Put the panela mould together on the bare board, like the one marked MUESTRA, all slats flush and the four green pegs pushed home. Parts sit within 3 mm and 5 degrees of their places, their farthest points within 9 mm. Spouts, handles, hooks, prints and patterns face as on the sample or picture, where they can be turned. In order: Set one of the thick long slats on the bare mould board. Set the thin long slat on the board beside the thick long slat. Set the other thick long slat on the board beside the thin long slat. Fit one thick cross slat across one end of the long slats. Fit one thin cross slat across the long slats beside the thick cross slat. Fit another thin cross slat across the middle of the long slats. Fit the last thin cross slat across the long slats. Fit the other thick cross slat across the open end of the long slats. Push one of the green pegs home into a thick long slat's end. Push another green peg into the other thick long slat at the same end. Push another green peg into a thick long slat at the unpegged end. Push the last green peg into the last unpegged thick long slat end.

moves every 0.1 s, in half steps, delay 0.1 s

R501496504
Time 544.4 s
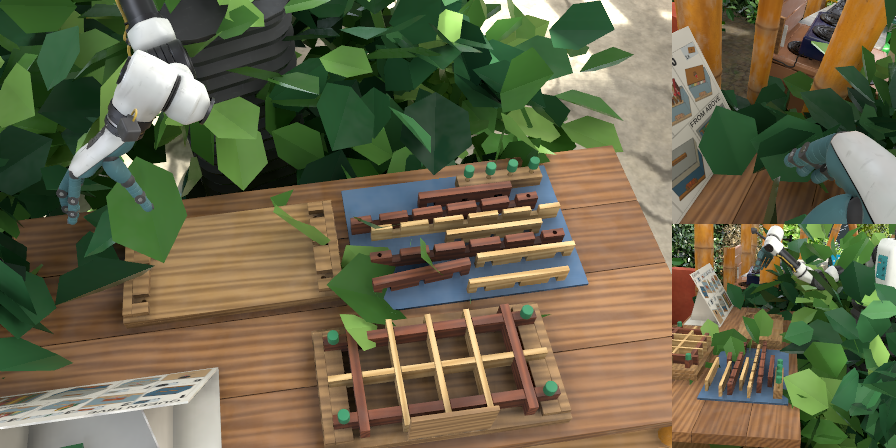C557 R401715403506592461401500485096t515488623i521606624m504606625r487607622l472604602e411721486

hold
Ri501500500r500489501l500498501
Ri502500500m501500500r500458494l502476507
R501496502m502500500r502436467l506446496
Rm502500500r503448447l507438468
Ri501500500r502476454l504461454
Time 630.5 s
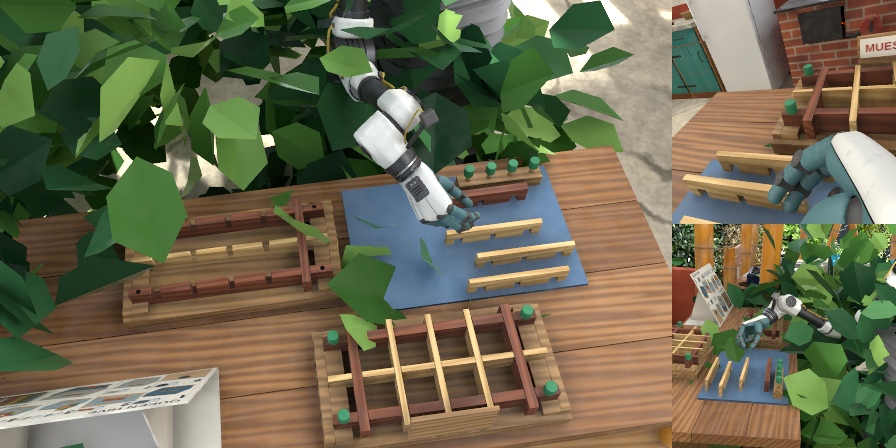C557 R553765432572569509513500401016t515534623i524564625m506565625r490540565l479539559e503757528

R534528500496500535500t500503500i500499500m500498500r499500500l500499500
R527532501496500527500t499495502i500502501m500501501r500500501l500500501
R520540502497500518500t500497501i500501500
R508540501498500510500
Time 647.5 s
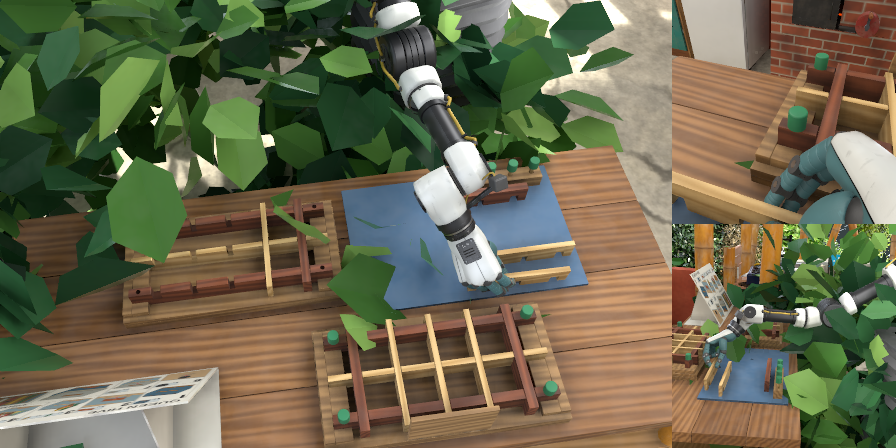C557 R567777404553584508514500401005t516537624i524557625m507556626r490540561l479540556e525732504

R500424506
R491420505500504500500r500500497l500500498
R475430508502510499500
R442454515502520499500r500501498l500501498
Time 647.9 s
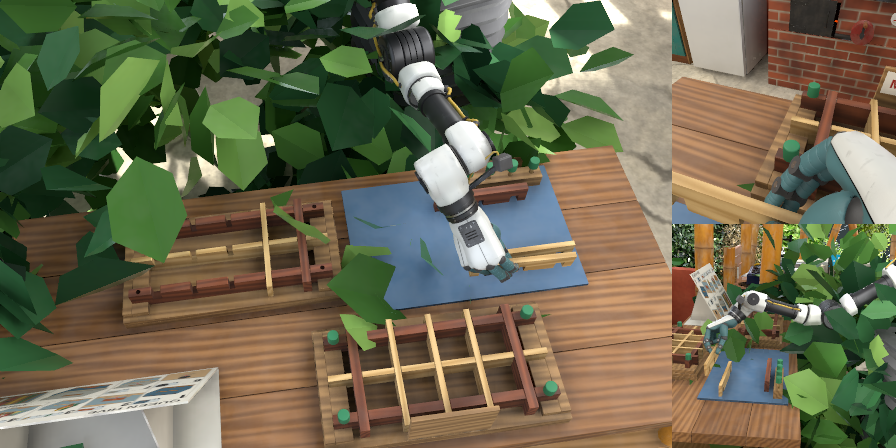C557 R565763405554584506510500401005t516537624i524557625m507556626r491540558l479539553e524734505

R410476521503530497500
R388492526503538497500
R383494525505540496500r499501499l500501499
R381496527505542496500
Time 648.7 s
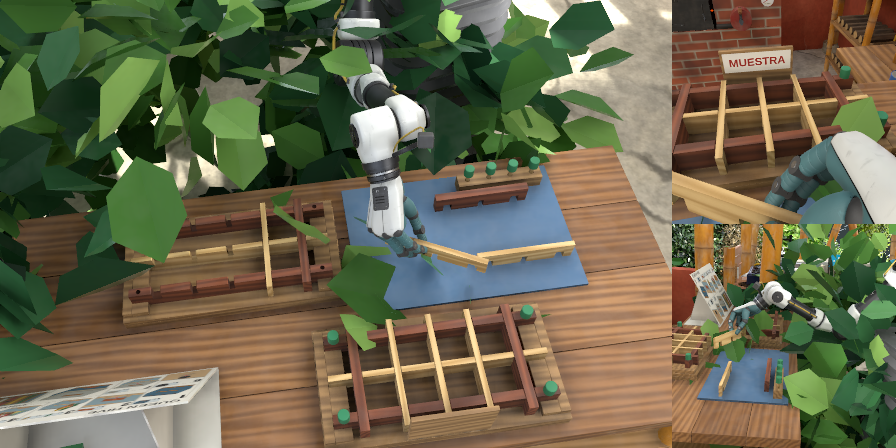C557 R521760413554582481460505409005t516537624i524557625m507556626r490543556l478542551e497751519

R386496526506540498500
R383496525504542499500
R383496525503542497500
R384496524503542497500
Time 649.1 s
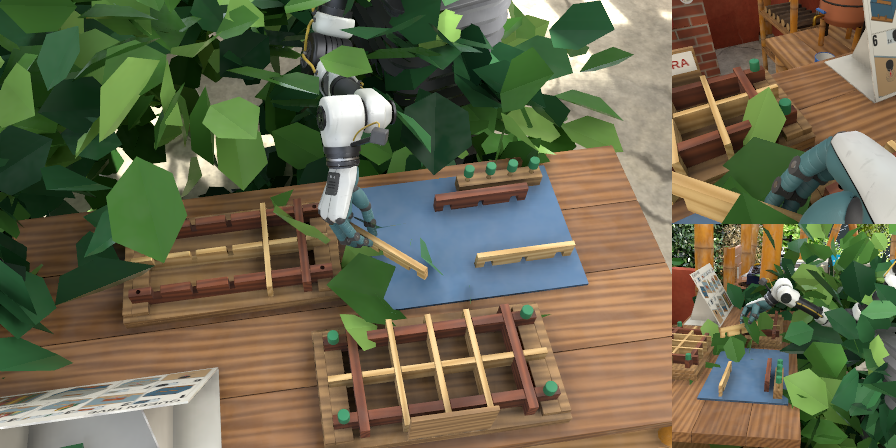C557 R498760417548582469436509424005t516537624i524557625m507556626r490543556l478542551e480751526

R384494524503542497500
R387494524503540497500
R386496526504540499500
R386494526506542498500
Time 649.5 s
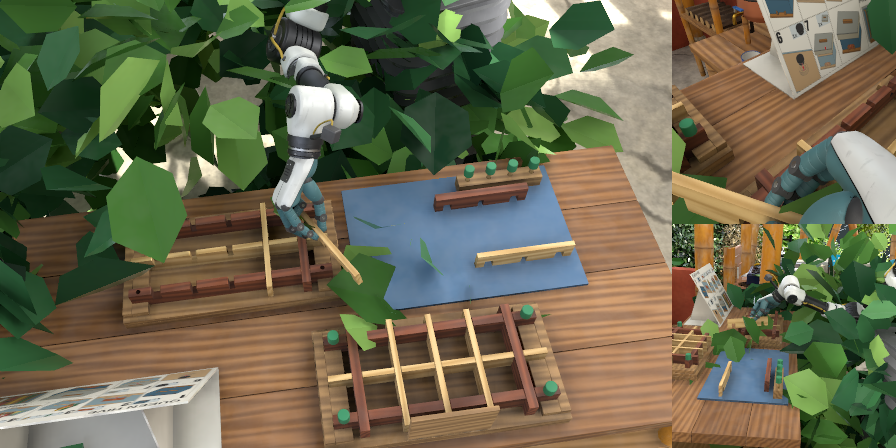C557 R474760421539582458417512445005t516537624i524557625m507556626r490543556l478542551e463746531

R387494524505542496500
R389494523503540497500
R392496523503538497500
R405496520503534497500
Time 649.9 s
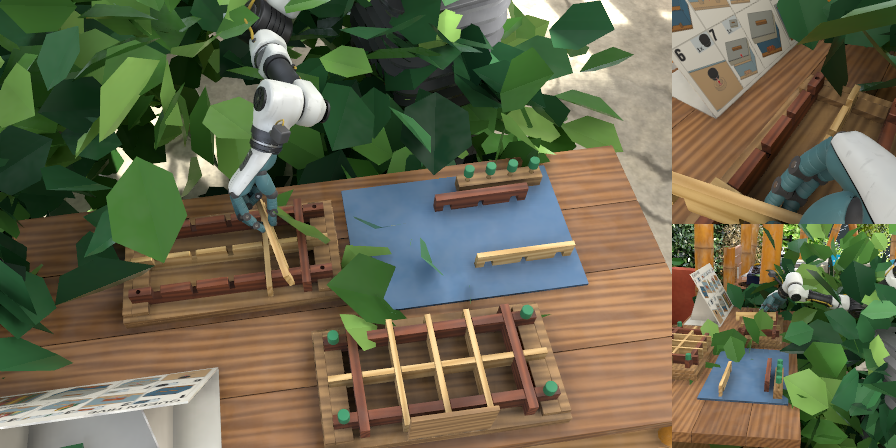C557 R451759425529582451406515470005t516537624i524557625m507556626r490543556l478542551e449736535

R419496519503530500500
R442496515503522500500
R462494511502514499500
R481494505500508500500
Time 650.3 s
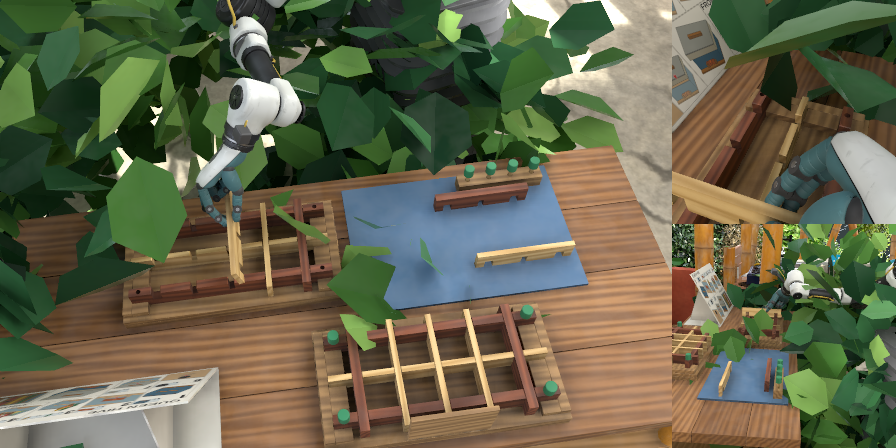C557 R438759428521583448402516486005t516537624i524557625m507556626r490543556l478542551e443729537

hold
hold
hold
hold
hold
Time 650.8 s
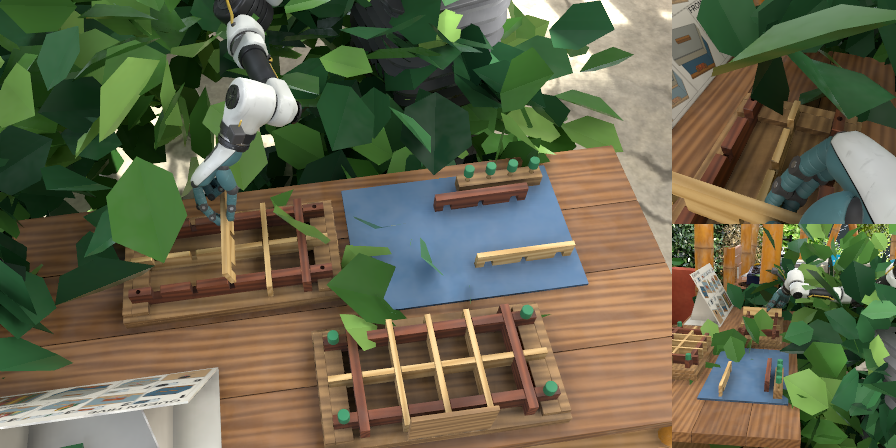C557 R437759428520583448402516487005t516537624i524557625m507556626r490543556l478542551e443729537

R504498502
hold
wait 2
R501498502
R503504500498498504500
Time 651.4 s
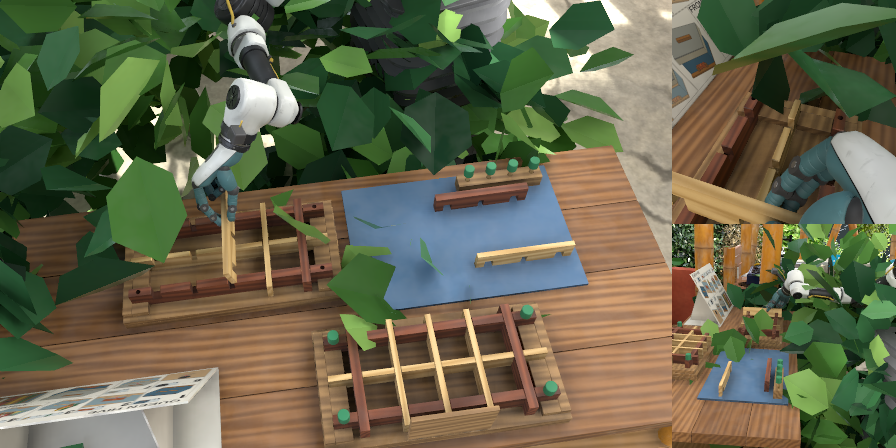C557 R437759428520583448402516487005t516537624i524557625m507556626r490543556l478542551e443730537

R503508500498498507500
R504508502496498508500
R503506503496498508500
R503510503498498507500
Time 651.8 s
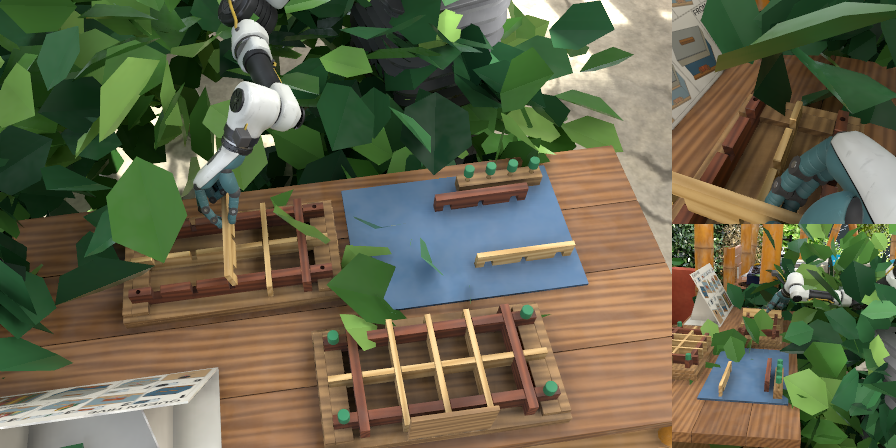C557 R437762428517583447402511485005t516537624i524557625m507556626r490543556l478542551e445733538

R501510502498500504500
R500508500
R498508501498500501500
R497508500
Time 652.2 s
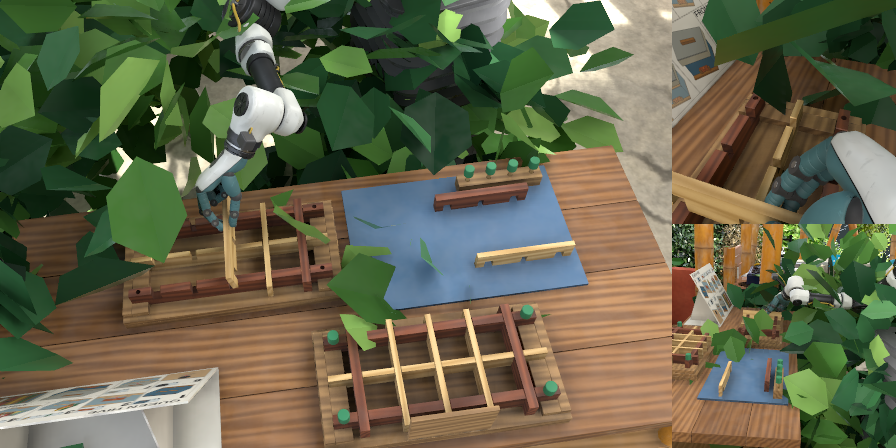C557 R437764428515583446401509485005t516537624i524557625m507556626r490543556l478542551e446735538

R496506501
R496502501
R493500501
R491500502
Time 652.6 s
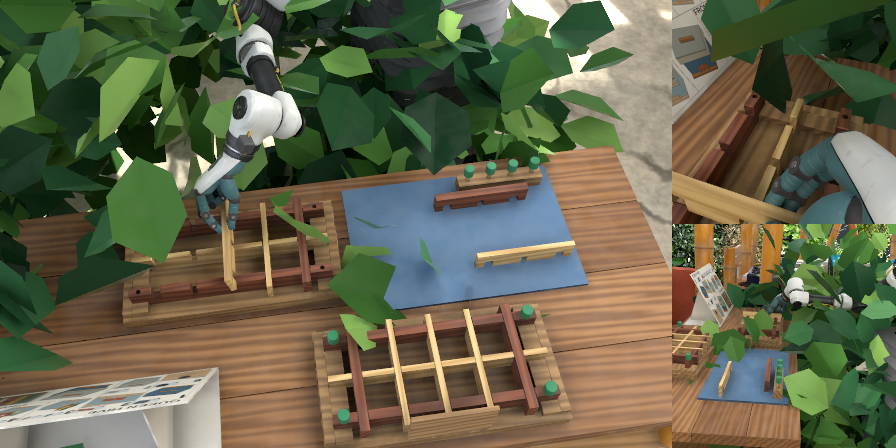C557 R435766428515583446402508485005t516537624i524557625m507556626r490543556l478542551e447735538

R494500502500500503500
R503502503498500513500
R510504502497500518500
R510506502496500517500t501517494m498490495
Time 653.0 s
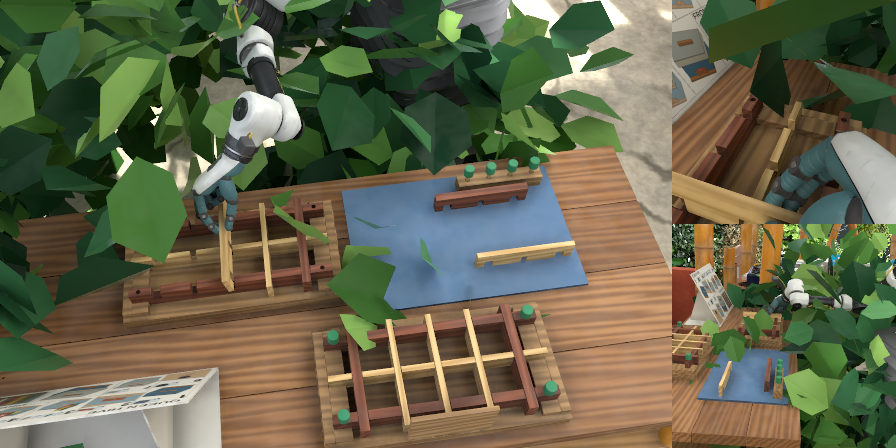C557 R435767428510583445401502485005t516537624i524557625m507556626r490543556l478542551e449738539

R510506502498500513500
R508508504496500508500
R508508504496500508500
R505508503495500507500
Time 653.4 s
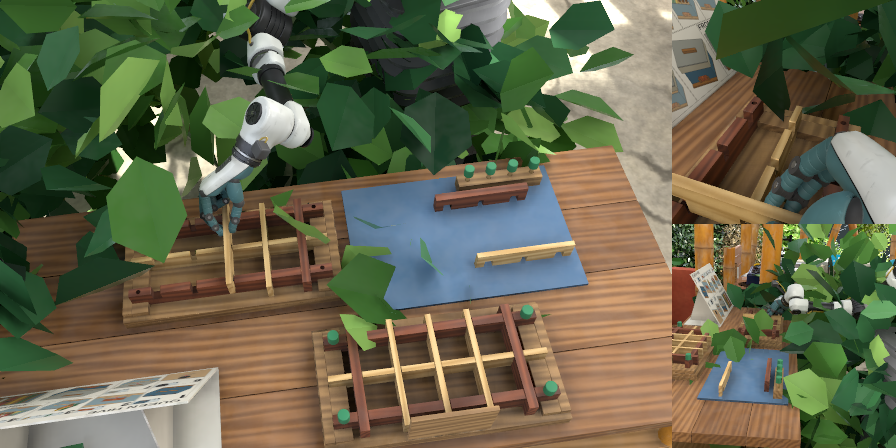C557 R436769428504582443401495485005t515537624i524557625m506556626r490543556l478542551e452742539

R504510502
R503508500
R503504497
R503502497
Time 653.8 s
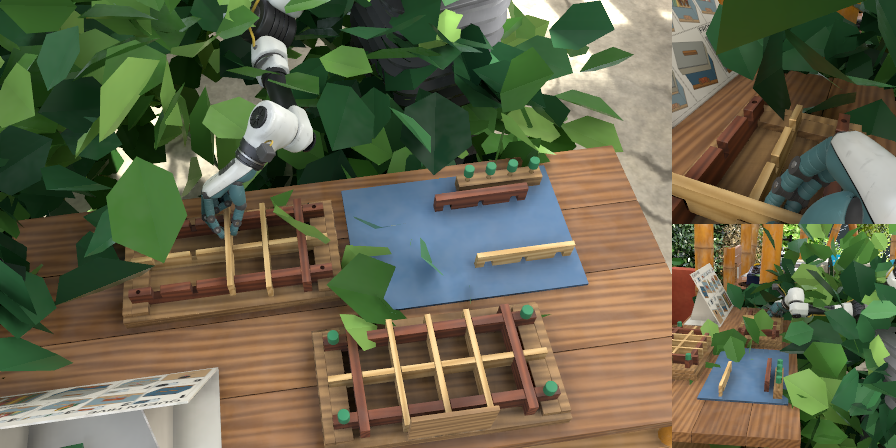C557 R436771428503582442401492485005t515537624i524557625m506556625r490543556l478542551e454743540

R503504497
R502504496
R503504495
R503504495
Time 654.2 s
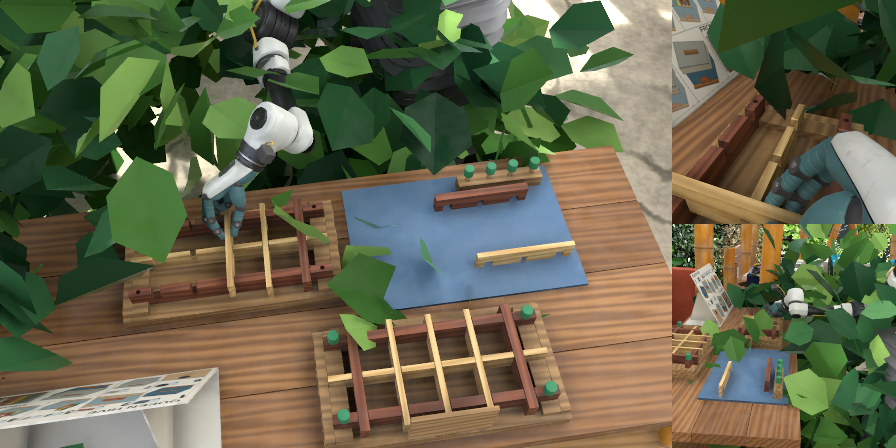C557 R436772427503582443401493485005t515537624i524557625m506556625r490543556l478542551e455744539

R503500500501500502500
R503502503
R503506503
R503508503502500499500
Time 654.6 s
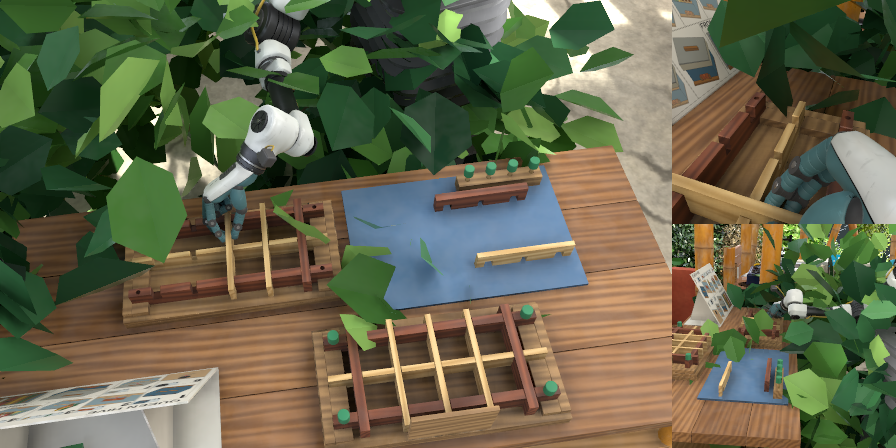C557 R436773427502582443401492485005t515537624i524557625m505556625r490543556l478542551e456745539

R503510503
R503508503
R503508503501500502500
R503506503
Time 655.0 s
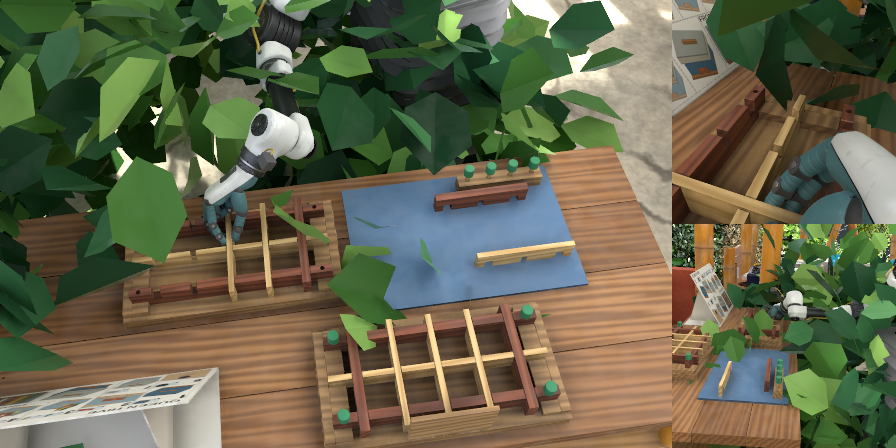C557 R436775427503583444401493485005t515537624i524557625m505556625r490543556l478542551e457746539

R503504503
Rt500517494i498491496m500491495
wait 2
R501500502t500511497i499494498m500494498
R501494502t500502500i500498500m500498500
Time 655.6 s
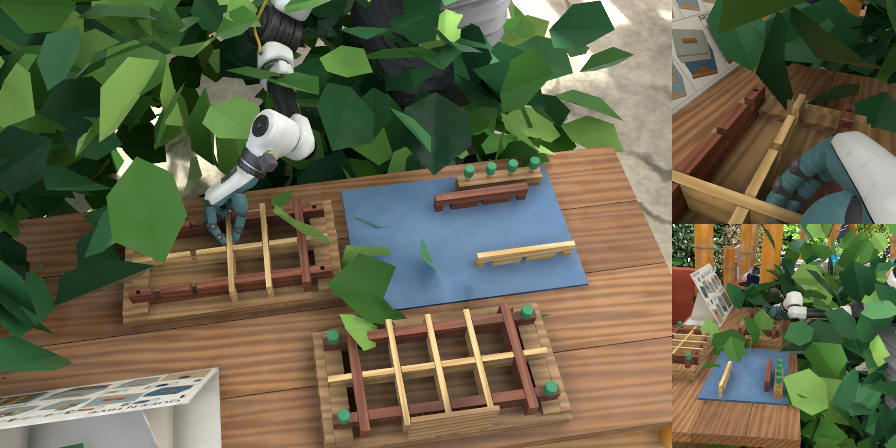C557 R436776427502583444402492485005t515537624i523558625m506556625r490543556l478542551e457746539

R501478502t500498500i500501500m500501500
R501460502t500496500i500503500m499503500
R506438500t500494499i500506499m499507499r500499501l500500501
R513430502499496498500t500494499i500506500r500498504l500498503
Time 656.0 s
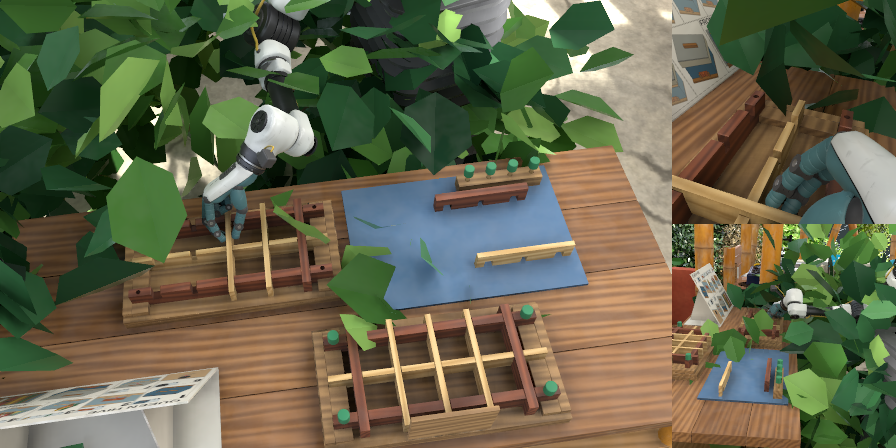C557 R437770427502583444401493485012t515533625i523561625m506560626r490543556l478542551e454743538

R538442502497486497500t500497500i500503501m501504500l501497504
R565464500498476494500m501501500r500499507l500499503
R588484496496468493500i500499500r500499505l501498503
R601492493495464491500r500499504l501498503
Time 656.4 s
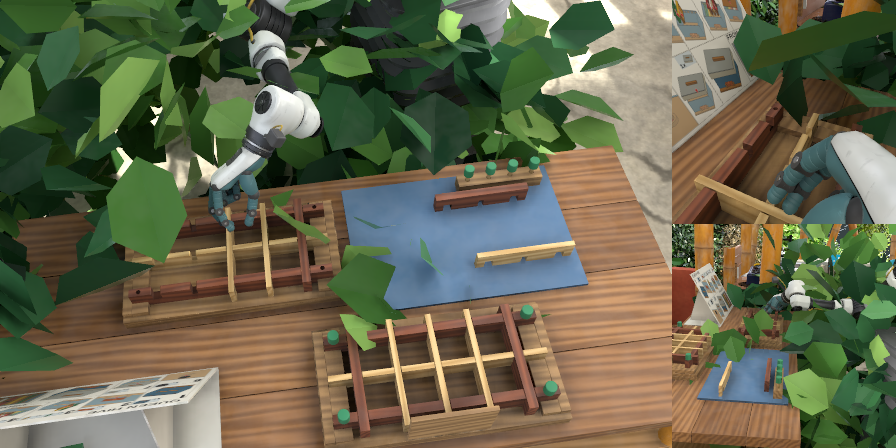C557 R448762427513582444404496471019t515530625i523564626m506564625r490541563l478540555e452741539

R605496495497462490500r500500502l501498503
R608496495497462490500r500500502l500500502
R605496495495462491500
R605498495494462490500l500501501
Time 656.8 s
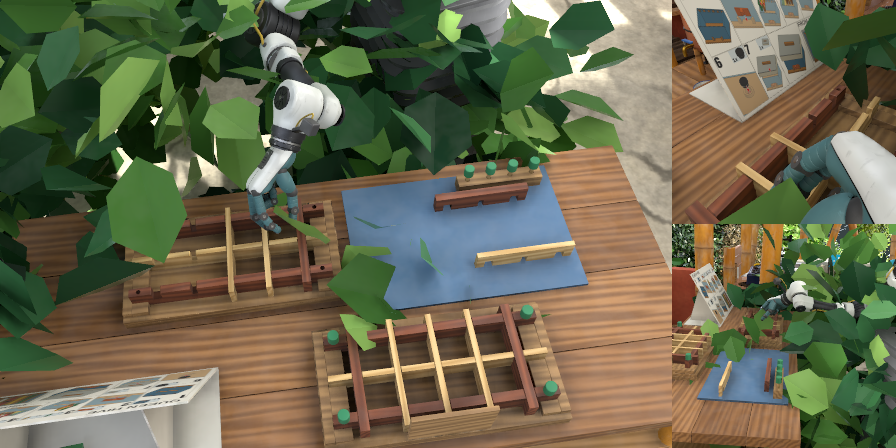C557 R470762425532579447415500448019t515530625i523563625m506564625r490540565l479538558e457747540

R604498493494462490500l500501501
R607496494497460490500
R607496494497460490500l500500501
R607496494495462491500
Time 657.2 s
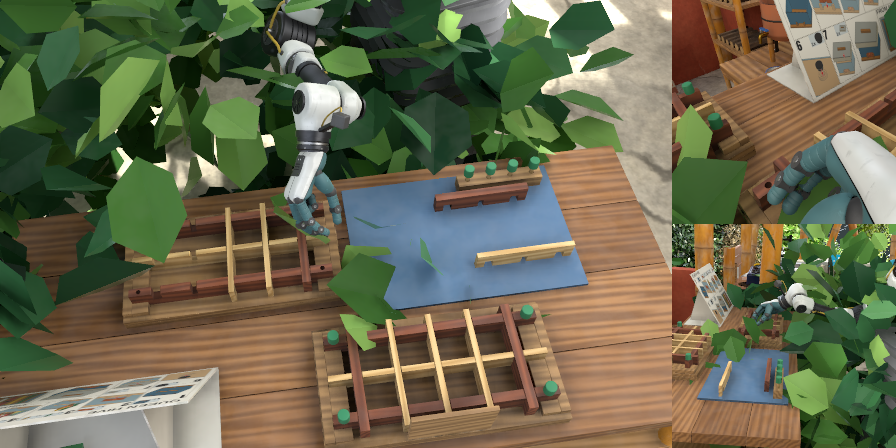C557 R491761424551574457432504427019t515530625i523563625m506564625r490540566l478539559e466752538

R604496493494462490500
R606496492494462490500
R604496493497462490500
R606498492497462490500
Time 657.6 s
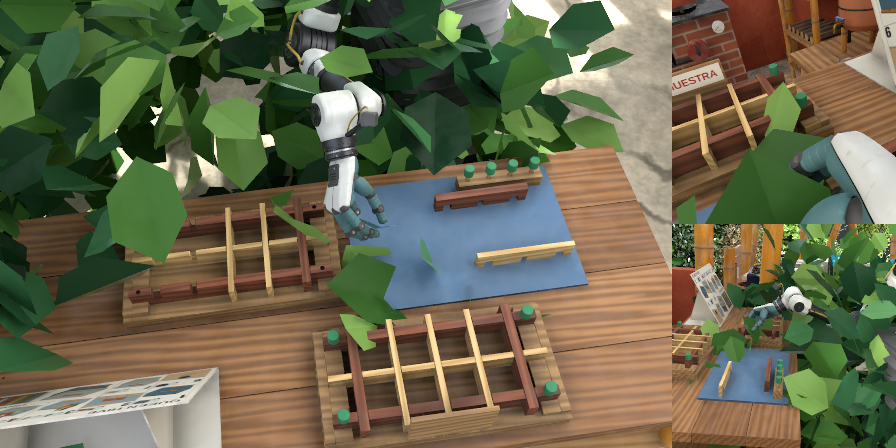C557 R512761423565569469453505412019t515530625i523563625m506564625r490540566l478539559e478756535

R607496494495462491500
R606496492495462491500
R606496492495462491500
R609496492495462491500
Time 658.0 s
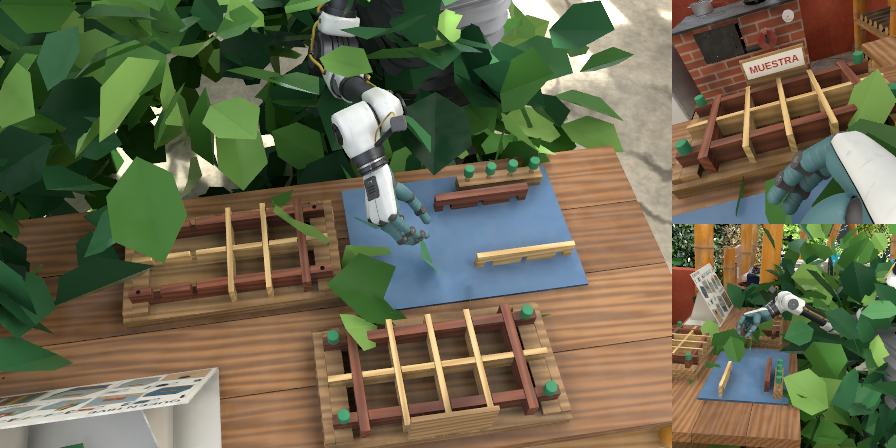C557 R534761421576564486478504403019t515530625i523563625m506564625r490540566l478539559e491756528

R607496494495462491500
R601496493495464491500
R590496495495468491500
R577496495496474493500
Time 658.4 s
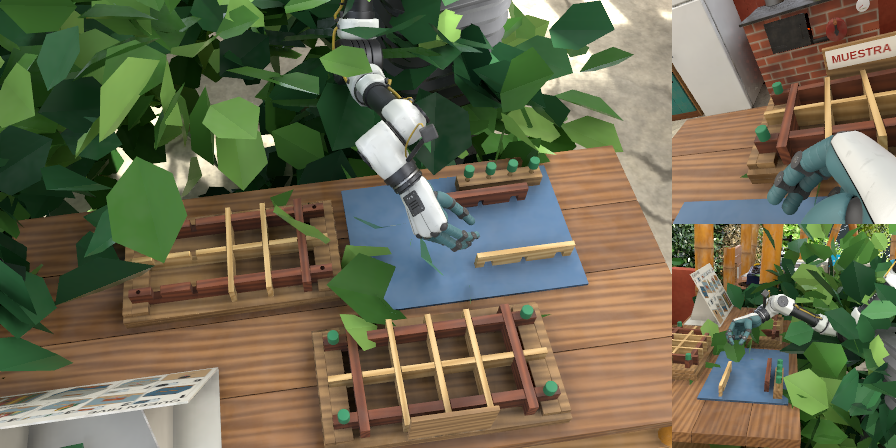C557 R555761420581559504503502400019t515530625i523563625m506564625r490540566l478539559e503752521

R556496498498482494500
R540496501497488497500
R520496502499494498500
hold
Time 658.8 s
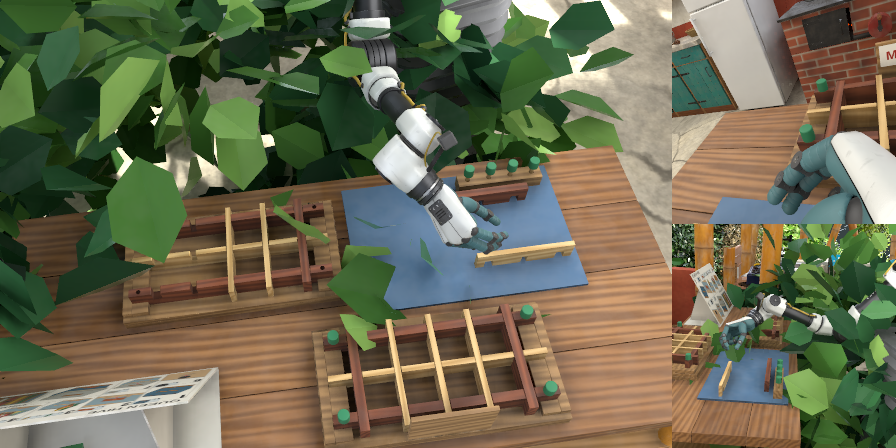C557 R563761420582557511513500401019t515530625i523563625m506564625r490540566l478539559e508750517

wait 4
R500498503
hold
hold
R500496503
hold
hold
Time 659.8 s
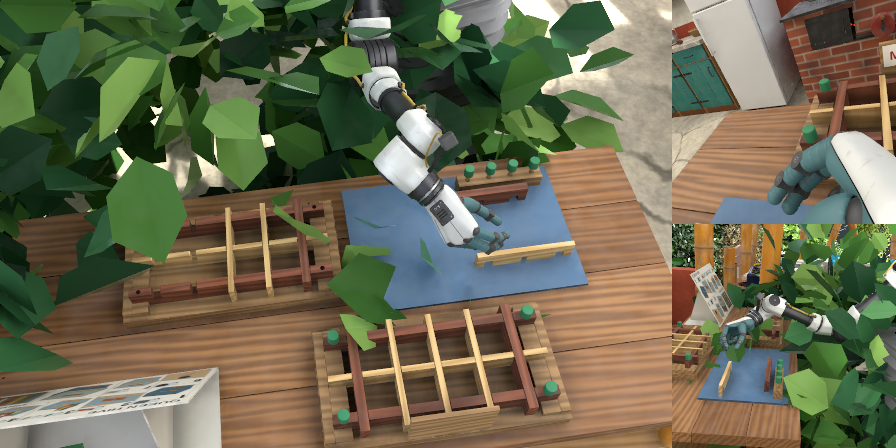C557 R563761419582557511513500401019t515530625i523563625m506564625r490540566l478539559e508750517

R510504502498498510500
R518512500498498520500
R528518500496500529500
R533520499494500534500
R536522499494500536500
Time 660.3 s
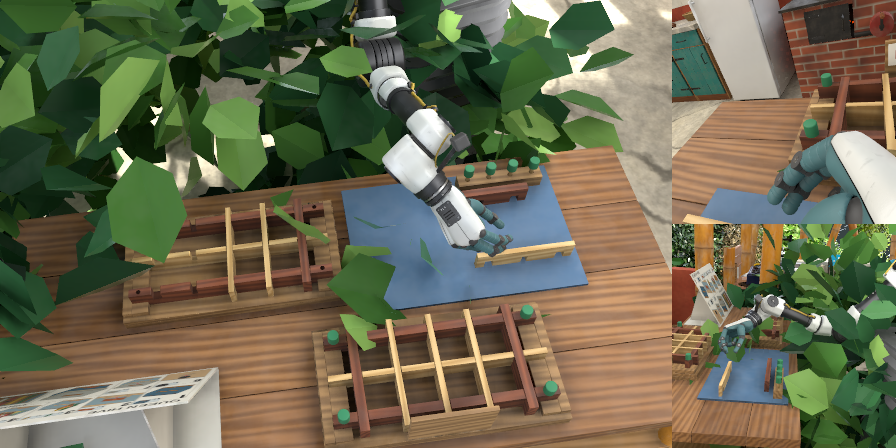C557 R566765419573568510513500401019t515530625i523563625m506564625r490540566l478539559e516748517

R534524500496500535500
R527532501496500529500
R520538502495500522500
R511538501
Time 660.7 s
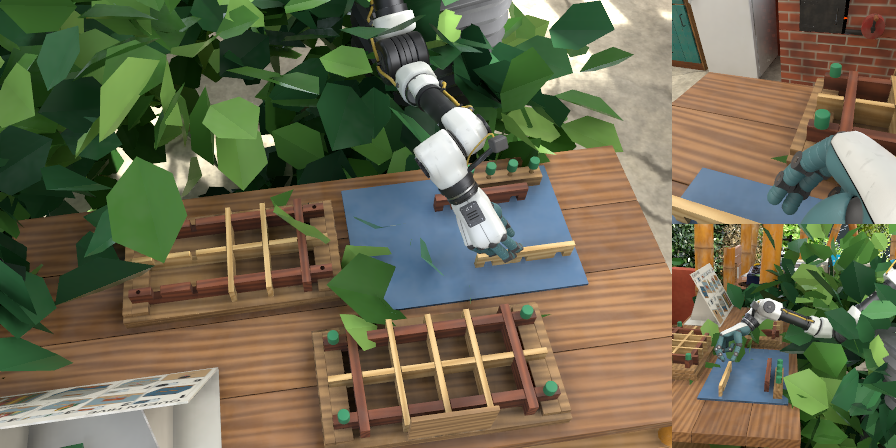C557 R571772418556582508514501401019t515530625i523563625m506564625r490540566l478539559e526746517

R504534502
R500530503
R500524503
R501512502
